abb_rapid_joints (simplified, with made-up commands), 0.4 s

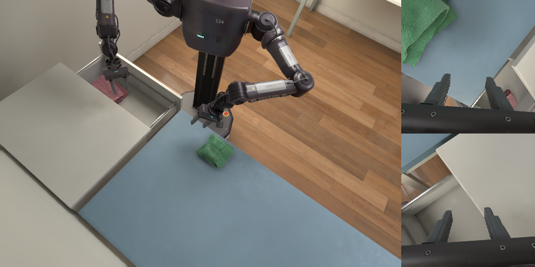R joints -13 133 -33 127 -1 10 93, 402 -357 899, 38 28 -88, 60 -80 0, 52. L joints 69 48 -77 113 -65 -10 166, 456 57 885, 16 -43 -89, 27 -84 46, 57. Torso joints 700. Base. Camera 1100 140 1940, -49 -5 -87, -26 96 9
T_ROB_R: MoveAbsJ [-12.5,133.0,-32.6,127.2,-0.7,10.1,93.2], v10, fine, tool0;
T_ROB_R: g_MoveTo 52.1;
T_ROB_L: MoveAbsJ [68.6,47.6,-76.8,113.1,-64.8,-10.4,166.3], v10, fine, tool0;
T_ROB_L: g_MoveTo 57.5;
Set_torso [700.5];
Set_base [0.0,0.0,0.0];

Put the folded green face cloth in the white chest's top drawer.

T_ROB_R: MoveAbsJ [-18.0,129.6,-18.5,127.5,-6.8,3.8,101.3], v200, fine, tool0;
T_ROB_R: g_MoveTo 44.8;
T_ROB_L: MoveAbsJ [63.3,56.6,-74.4,117.0,-56.2,-12.6,169.4], v100, fine, tool0;
T_ROB_L: g_MoveTo 60.5;
Set_base [0.0,-0.2,0.0];
